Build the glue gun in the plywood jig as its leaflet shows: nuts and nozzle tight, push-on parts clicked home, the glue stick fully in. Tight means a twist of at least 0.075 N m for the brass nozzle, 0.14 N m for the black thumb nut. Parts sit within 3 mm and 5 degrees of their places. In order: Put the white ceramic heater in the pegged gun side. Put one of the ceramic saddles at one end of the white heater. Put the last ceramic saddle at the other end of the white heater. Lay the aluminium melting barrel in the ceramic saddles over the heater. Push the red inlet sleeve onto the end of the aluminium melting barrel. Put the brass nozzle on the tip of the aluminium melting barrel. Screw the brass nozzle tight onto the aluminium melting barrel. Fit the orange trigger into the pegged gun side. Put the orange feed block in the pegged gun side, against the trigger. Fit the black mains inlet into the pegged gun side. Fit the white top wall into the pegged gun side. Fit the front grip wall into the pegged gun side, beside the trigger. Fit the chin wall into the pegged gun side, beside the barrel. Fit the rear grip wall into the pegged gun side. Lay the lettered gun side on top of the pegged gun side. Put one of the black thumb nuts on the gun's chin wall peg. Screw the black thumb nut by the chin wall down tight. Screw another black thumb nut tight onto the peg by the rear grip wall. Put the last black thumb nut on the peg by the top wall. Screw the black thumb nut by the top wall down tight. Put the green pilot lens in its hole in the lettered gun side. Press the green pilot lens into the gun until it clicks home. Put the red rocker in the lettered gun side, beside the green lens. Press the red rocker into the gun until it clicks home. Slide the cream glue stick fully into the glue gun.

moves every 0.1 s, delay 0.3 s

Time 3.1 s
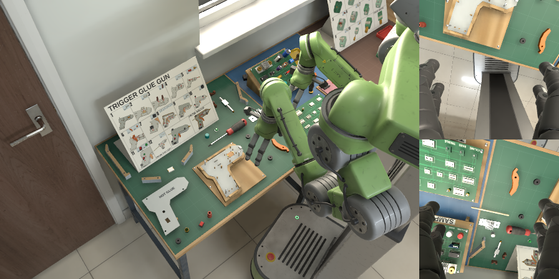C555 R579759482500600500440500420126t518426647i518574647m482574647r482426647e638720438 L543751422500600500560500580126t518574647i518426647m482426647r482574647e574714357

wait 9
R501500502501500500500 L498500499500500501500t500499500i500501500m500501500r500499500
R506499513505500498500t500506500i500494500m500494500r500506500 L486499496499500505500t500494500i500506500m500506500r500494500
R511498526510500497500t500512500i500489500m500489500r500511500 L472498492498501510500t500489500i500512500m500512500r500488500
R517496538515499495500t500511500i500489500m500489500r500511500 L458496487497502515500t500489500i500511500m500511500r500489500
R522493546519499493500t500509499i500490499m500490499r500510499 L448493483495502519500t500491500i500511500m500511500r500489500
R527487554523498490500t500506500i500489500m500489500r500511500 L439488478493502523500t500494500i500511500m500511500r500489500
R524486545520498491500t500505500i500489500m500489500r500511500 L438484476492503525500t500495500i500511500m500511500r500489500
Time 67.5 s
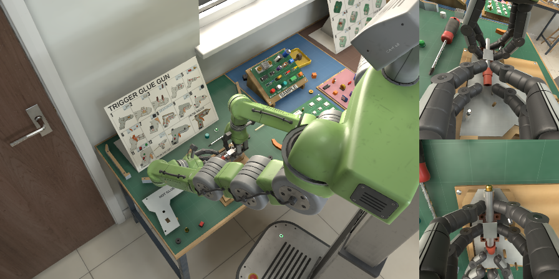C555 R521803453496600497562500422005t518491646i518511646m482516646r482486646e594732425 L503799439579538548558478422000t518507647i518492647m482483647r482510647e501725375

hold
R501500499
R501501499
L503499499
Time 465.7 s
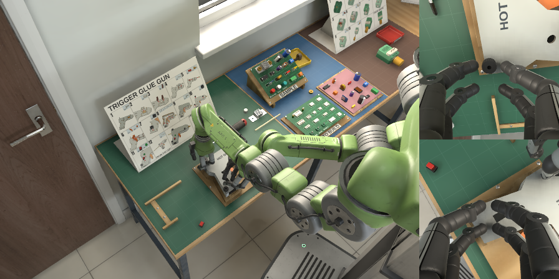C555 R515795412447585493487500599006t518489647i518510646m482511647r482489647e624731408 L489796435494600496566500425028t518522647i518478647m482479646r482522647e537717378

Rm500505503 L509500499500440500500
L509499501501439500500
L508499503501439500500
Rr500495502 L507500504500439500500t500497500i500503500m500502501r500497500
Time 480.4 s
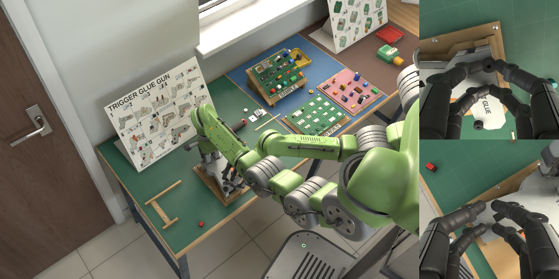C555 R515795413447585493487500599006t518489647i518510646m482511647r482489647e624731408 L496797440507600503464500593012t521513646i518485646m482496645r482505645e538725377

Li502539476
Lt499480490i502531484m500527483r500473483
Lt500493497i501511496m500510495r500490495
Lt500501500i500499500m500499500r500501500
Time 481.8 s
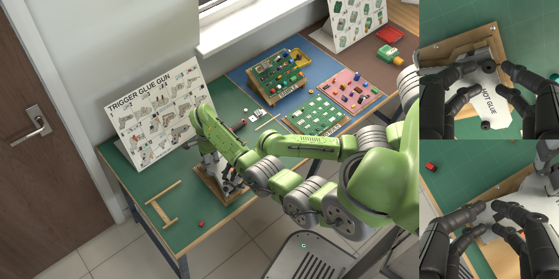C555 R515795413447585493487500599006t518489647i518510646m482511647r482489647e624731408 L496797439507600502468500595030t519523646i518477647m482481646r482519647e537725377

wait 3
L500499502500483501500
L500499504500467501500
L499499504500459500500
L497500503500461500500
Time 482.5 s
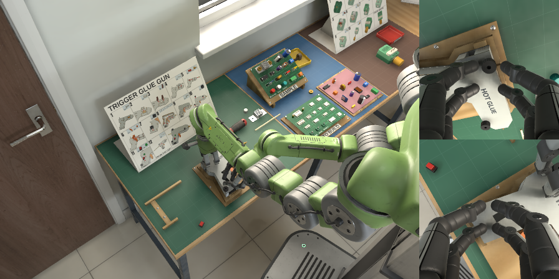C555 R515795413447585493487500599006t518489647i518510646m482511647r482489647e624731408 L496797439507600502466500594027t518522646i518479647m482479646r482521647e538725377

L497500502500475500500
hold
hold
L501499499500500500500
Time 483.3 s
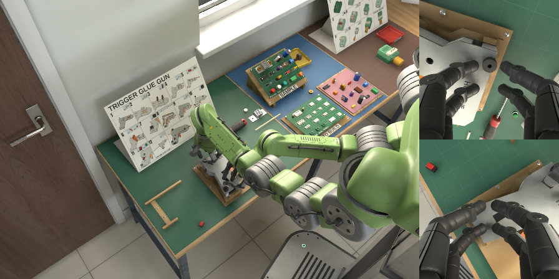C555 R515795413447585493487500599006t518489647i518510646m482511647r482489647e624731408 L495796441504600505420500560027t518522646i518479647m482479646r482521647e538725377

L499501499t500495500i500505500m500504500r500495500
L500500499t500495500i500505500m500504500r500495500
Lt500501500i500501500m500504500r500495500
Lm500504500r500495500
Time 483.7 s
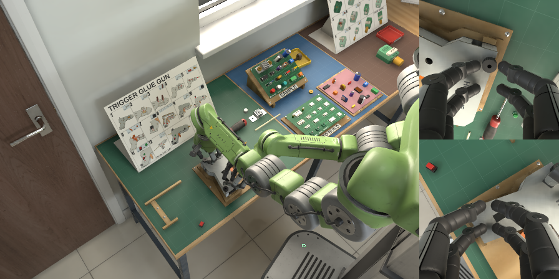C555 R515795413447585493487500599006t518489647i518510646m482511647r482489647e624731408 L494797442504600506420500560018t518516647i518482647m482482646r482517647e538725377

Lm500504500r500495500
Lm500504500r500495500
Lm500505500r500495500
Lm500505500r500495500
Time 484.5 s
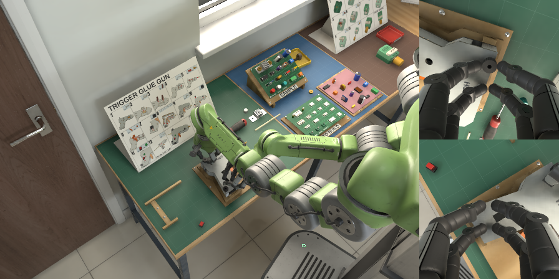C555 R515795413447585493487500599006t518489647i518510646m482511647r482489647e624731408 L494797441504600505420500560019t518518647i518483647m482491647r482506647e538725377

Lt500476488i500535481m500532478r500467477
Lt500473485i500538477m500535474r500464473
Lm500535475
Rm500501500 Lt500479490i500530484m500528483r500471481
Rr500500499 L500499499500502500500t500486494i500521490m500520489r500479488
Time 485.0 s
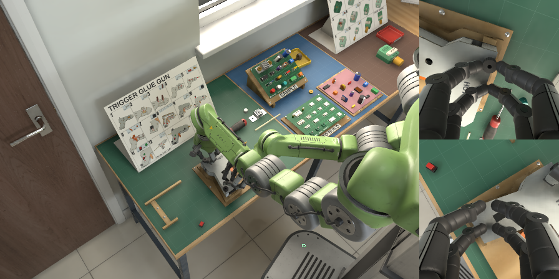C555 R515795413447585493487500599006t518489647i518510646m482511647r482489647e624731408 L494797441504600505420500560014t518515646i518485646m482494646r482504646e538725377

Rr500500499 L500499499500504500500t500489496i500517493m500516492r500482491
Rr500500501 L501499498500509500500
Rr500500501 L501499498500515500500t500485494i500522490m500521489r500478488
Rm500501501 L502499498500519500500t500482492i500526487m500524486r500475485
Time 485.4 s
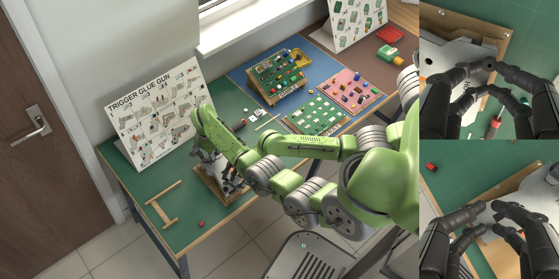C555 R515795413447585493487500599006t518489647i518510646m482511646r482489646e624731408 L495797441504600505422500562013t518515646i518485646m482494646r482504646e538725377

L502499497500520500500t500488495i500519492m500517491r500482490
Rm500500501 L502499497500520500500
L502499497500520500500t500487495i500521491m500519490r500480489
L502499498501515500500t500487494i500521490
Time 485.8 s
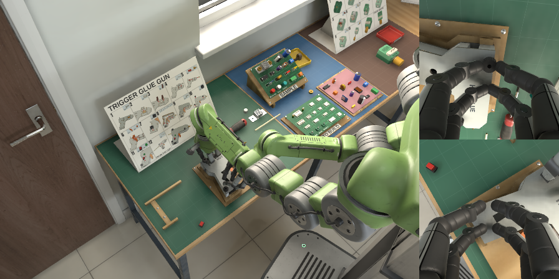C555 R515795412447585493487500599006t518489647i518510646m482511646r482489646e624731408 L495797441506600504439500579013t518514646i518485646m482494646r482504646e538725377

L501499499501507500500t499484493i500525488m500523487r500476486
L500499499500502500500t499481491i500529485m500527484r500472483
Lt499479489i500532482m500530481r500469479
Lt499476487i500535479m500533477r500466476
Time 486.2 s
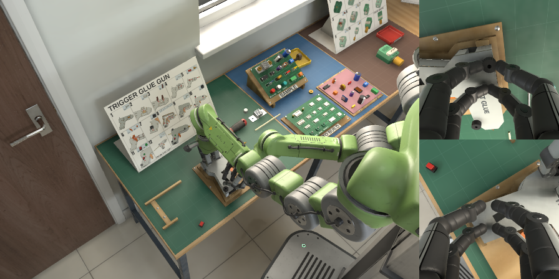C555 R515795413447585493487500599006t518489647i518510646m482511646r482489646e624731408 L496797440506600503456500590013t519514646i518485646m482494646r482504646e538725376

L501499500500505501500t499475486i500537477m500535475r500464474
L501499499500512501500
L501499498500513500500
hold
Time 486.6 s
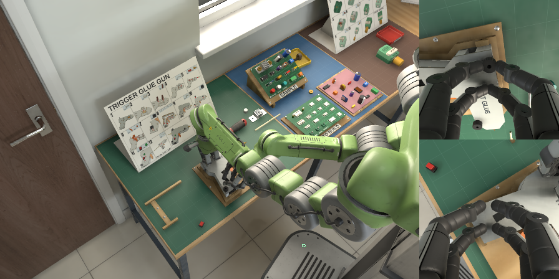C555 R515795413447585493487500599006t518489647i518510646m482511646r482489647e624731408 L496797440506600503459500591012t519514646i518486646m482494645r482503646e538725377

hold
hold
Lt499487495i500521491m500520490r500480489
Lt500501500i500501500m500501500r500499500
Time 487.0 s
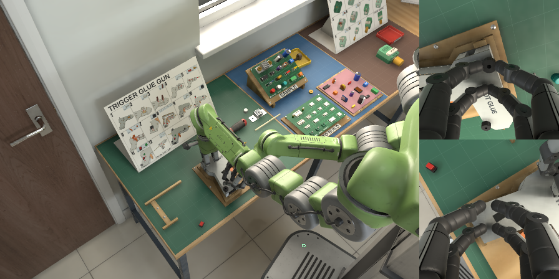C555 R515795413447585493487500599006t518489647i518510646m482511647r482489647e624731408 L496797439507600502469500595012t520514645i518486646m482494645r482503646e538725377

Li500499500m500499500r500501500
Lt500501499i500499499m500499499r500501499
Lt500501499i500499499m500499499r500501499
Rr500500501 Lt500502500i500499500m500498500r500502500
Lt499508501i500493500m500489500r500511500
Lt499507501i500493500m500489500r500515500
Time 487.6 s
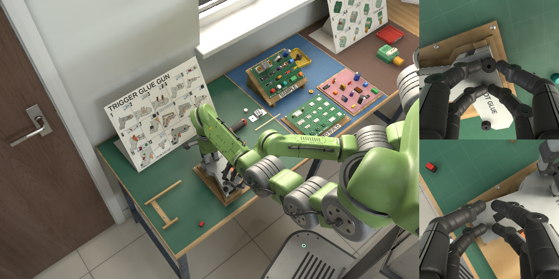C555 R515795413447585493487500599006t518489647i518510646m482511647r482489647e624731408 L496797439507600502469500595017t520516646i518483647m482491646r482506646e538725377

Rm500500501 Lt499504501i500496500m500491501
Lt500499500i500501500m500495501
hold
Lt500499500
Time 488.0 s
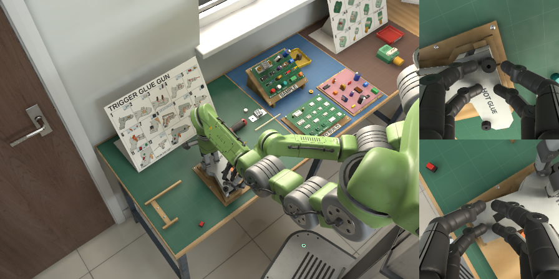C555 R515795413447585493487500599006t518489647i518510646m482511647r482489647e624731408 L496797439507600502469500595031t519523646i518476646m482481646r482519646e538725377

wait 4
R502503499 L498496503500476500500
R502501499 L496494505500452500500
R502498499 L495493505500441500500
R502493500500499500500m500501500r500500499 L495495504500444500500
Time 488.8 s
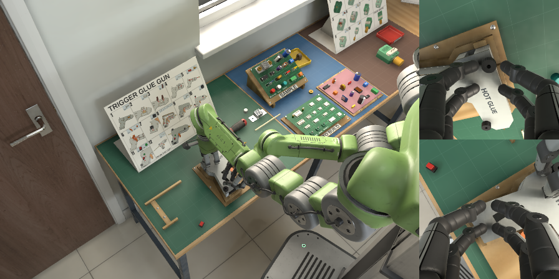C555 R515795413447585493487500599006t518489647i518510646m482511647r482489647e624731408 L496797439507600502466500594027t519522646i518479646m482479647r482521646e538725377

R503484503503497501500 L497495502500464501500
R505478508506493501500t500498500i500503500m500502499r500497499 L499497500500486501500
R510481518512485500500t500492500i500508500m500508499r500492500
R515488529519476500500t500492500i500508500r500492500 L501500499500500500500
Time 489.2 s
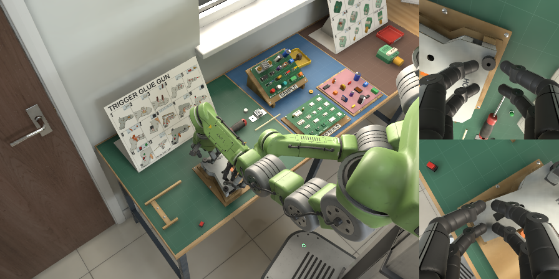C555 R515794413448585493486500599006t518489647i518510646m482511647r482489647e624731408 L493795442504600506413500549027t519522646i518479646m482479647r482521646e538724377

R518494539524470499500m500506500
R519498545527466498500
R512500550529464498500
R504501552529463497500i500501500
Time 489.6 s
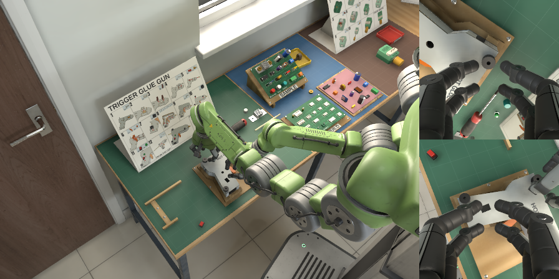C555 R520786422448585497461480590020t518481647i518517646m482518646r482482646e628729408 L493794442502600506407500538027t519522646i518479646m482479647r482521646e538724376

R493501552529462495500
R484500551529462494500
R477499549529462493500
R474499547529462493500
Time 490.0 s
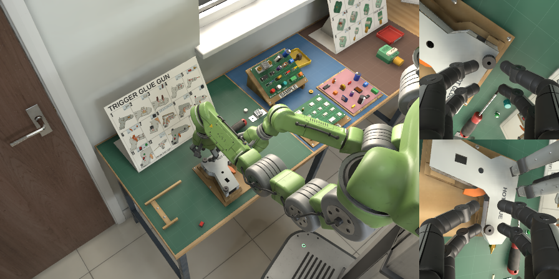C555 R524786441450587504427455552023t518480647i518519646m482519646r482481646e627731410 L493794442502600506407500538027t519522646i518479646m482479647r482521646e538724376

R472499545528462492500
R472500545528463491500
R473504543527464490500
R475509539525466490500
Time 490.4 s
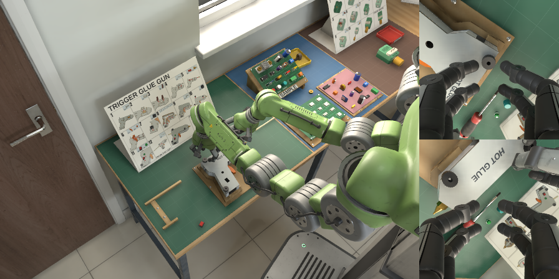C555 R515787462453587513412455486023t518480647i518520646m482519646r482481646e613732418 L493794442502600506407500538027t519522646i518479646m482479647r482521646e538724376

R481517529521470491500
R487523519517476492500
R495526509511486495500
R498522502
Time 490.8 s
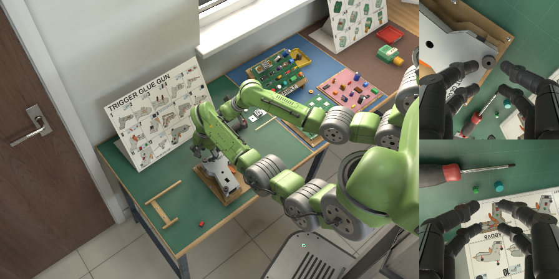C555 R503790482457587523434486426023t518480647i518520646m482519646r482481646e596729429 L493794442502600506407500538027t519522646i518479646m482479647r482521646e538724376

R501514498501499500500
R500504498
hold
hold
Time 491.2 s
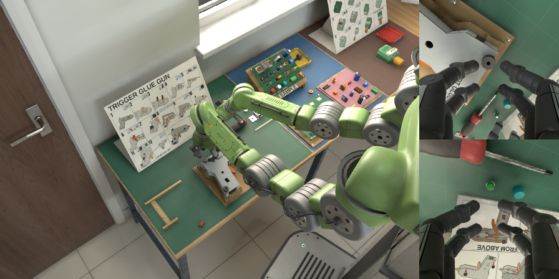C555 R501800486458587526447500415023t518480647i518520646m482519646r482481646e593730431 L493794442502600506407500538027t519522646i518479646m482479647r482521646e538724376

hold
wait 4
R500506498e496494502 Le498492501
R499513498501500500500e494494502
R500516498
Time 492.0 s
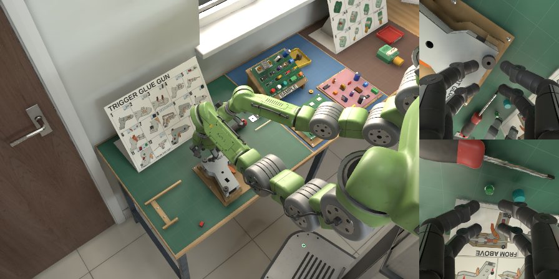C555 R501801486458587526447500415023t518480647i518520646m482519646r482481646e592730431 L493794442502600506407500538027t519522646i518479646m482479647r482521646e538724376

R501514498t500503500i500498500m500498500r500502500
R500507499t500505500i500495500m500495500r500504500 L501498499
R501503499t500505500
R501500499t500505500i500495500m500495500r500504500
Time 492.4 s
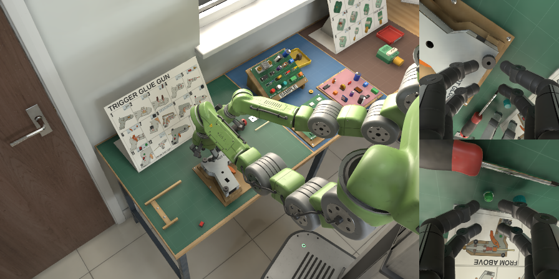C555 R500806486458587526447501415023t518480647i518520646m482519646r482481646e591729432 L493795442502600506407500538027t519522646i518479646m482479647r482521646e538722376

Rt500505500i500495500m500495500r500504500
Rt500505500i500495500m500495500r500504500
Rt500500499i500499500m500495500r500504500
Rt500499499i500500499m500495500r500504500
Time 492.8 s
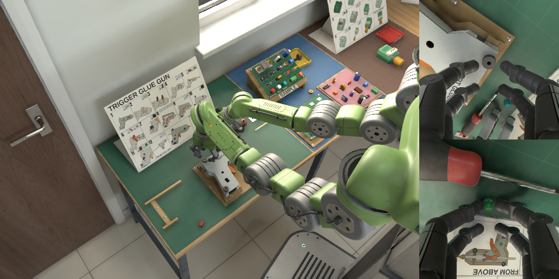C555 R500808486458587527447500415011t518487647i518514647m482514647r482485646e590729432 L493794442502600506407500538027t519522646i518479646m482479647r482521646e538722376

Rm500495500r500504500
Rm500495500r500504500
Rr500504500
Ri500499500m500498499r500501500
